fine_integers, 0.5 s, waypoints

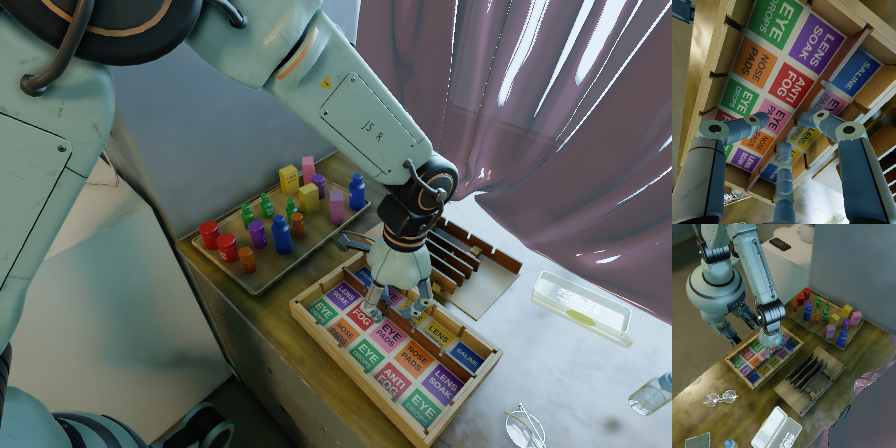R 418 -175 61, -9 1 -100, 99 -14 -9, 41, tips 0 -28 146, 25 16 148, -24 15 148. Base. Camera 102 -340 573, 55 48 -68, 64 -77 -3
41790,-17506,6054,-23195,-20116,957,4084,0,-2787,14639,2451,1552,14767,-2403,1510,14777,0,0,0

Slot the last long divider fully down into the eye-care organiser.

48541,-17573,8215,-23223,-20064,976,1012,0,-1354,14449,921,540,14310,-917,578,14317,-16,1,1
